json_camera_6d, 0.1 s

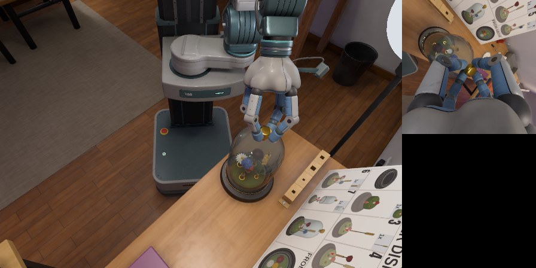R 139 -5 556, -3 92 38, -72 25 -65, 19, tips 0 -17 156, 22 0 157, 0 21 157, -17 0 156. Base. Camera 714, 1 -56 -83
{"arm": {"position": [0.139, -0.005, 0.556], "rotation": [0.693, 0.294, -0.658, -0.721, 0.247, -0.648], "gripper": 0.019, "thumb": [0.000, -0.017, 0.156], "index": [0.022, 0.000, 0.157], "middle": [0.000, 0.021, 0.157], "ring": [-0.017, 0.000, 0.156]}, "base": [0.000, 0.000, 0.000]}

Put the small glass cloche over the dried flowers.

{"arm": {"position": [0.139, -0.012, 0.562], "rotation": [0.693, 0.277, -0.666, -0.721, 0.231, -0.654], "gripper": 0.004, "thumb": [0.001, 0.004, 0.144], "index": [-0.014, 0.001, 0.133], "middle": [0.002, -0.015, 0.133], "ring": [0.015, 0.001, 0.133]}, "base": [0.000, 0.000, 0.000]}
